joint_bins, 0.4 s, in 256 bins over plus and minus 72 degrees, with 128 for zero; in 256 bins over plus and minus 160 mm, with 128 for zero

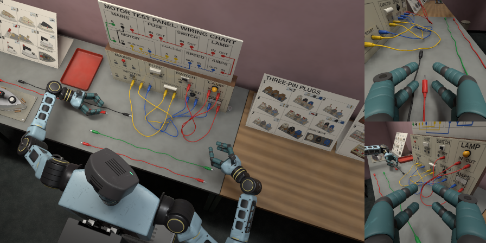R joints -39 48 44 126 121 -60 30, 401 -286 211, 55 78 -29, 82 -57 0, 22, tips 19 -19 131, 19 19 131, -19 20 131, -19 -19 131. L joints 19 50 -13 69 116 -90 -4, 475 304 58, 9 -91 -41, -100 -10 0, 23, tips 19 20 131, 19 -20 131, -19 -19 131, -19 20 131. Torso joints 662. Base. Camera -124 -281 1682, 37 10 -92, 32 -95 2

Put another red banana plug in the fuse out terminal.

128 128 128 128 128 128 128 50 128 128 128 128 128 128 128 128 128 128 128 128 128 127 128 127 127 128 127 52 128 127 127 128 130 127 128 130 127 128 126 127 128 128 128 128
